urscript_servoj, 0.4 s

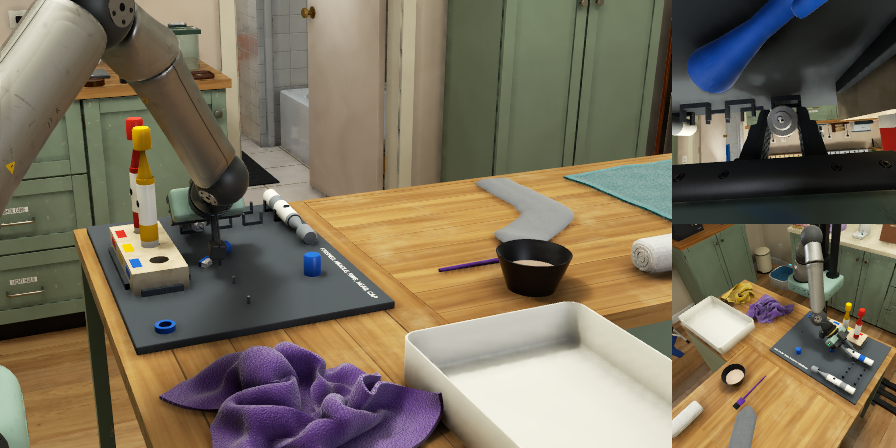R joints -44 47 -1 96 101 39 46, 443 564 44, 0 83 -55, -100 0 0, 26. Torso joints 507. Base. Camera 142 -773 524, 36 87 -34, 92 -38 0
servoj([-0.7625, 0.8173, -0.0131, 1.6695, 1.7654, 0.6755, 0.7998])
rq_move(195)
set_torso([0.507])
set_base([0.000, 0.000, 0.0000])

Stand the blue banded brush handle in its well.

servoj([-0.8082, 0.7727, -0.1298, 1.5334, 1.2633, 0.8000, 1.1967])
rq_move(255)
